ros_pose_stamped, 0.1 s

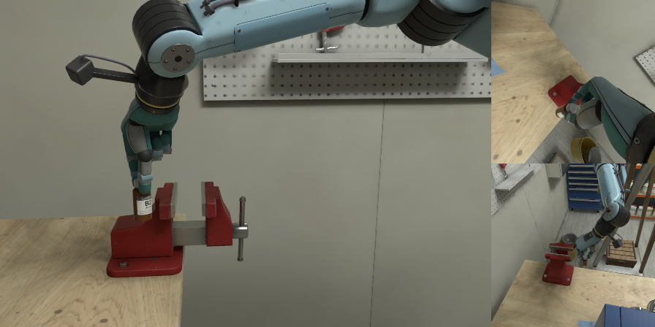R 300 752 187, 0 0 -100, 94 34 0, 7, tips 15 31 124, 17 62 125, 6 44 66, -10 41 58, -21 40 53. Camera -416 665 377, 97 -9 -23, -10 -100 0
pose: {position: {x: 0.2996, y: 0.7523, z: 0.1868}, orientation: {x: -0.574, y: -0.819, z: 0.000, w: 0.001}}
gripper: {position: 0.0068}
thumb: {thumb_x: 0.0145, thumb_y: 0.0309, thumb_z: 0.1240}
index: {index_x: 0.0165, index_y: 0.0616, index_z: 0.1253}
middle: {middle_x: 0.0062, middle_y: 0.0437, middle_z: 0.0662}
ring: {ring_x: -0.0097, ring_y: 0.0407, ring_z: 0.0583}
little: {little_x: -0.0212, little_y: 0.0398, little_z: 0.0529}

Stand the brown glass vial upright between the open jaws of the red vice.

pose: {position: {x: 0.3605, y: 0.7246, z: 0.2074}, orientation: {x: -0.643, y: -0.766, z: 0.000, w: 0.000}}
gripper: {position: 0.0000}
thumb: {thumb_x: 0.0185, thumb_y: 0.0479, thumb_z: 0.1190}
index: {index_x: 0.0185, index_y: 0.0457, index_z: 0.1195}
middle: {middle_x: 0.0062, middle_y: 0.0437, middle_z: 0.0636}
ring: {ring_x: -0.0097, ring_y: 0.0416, ring_z: 0.0567}
little: {little_x: -0.0211, little_y: 0.0409, little_z: 0.0512}
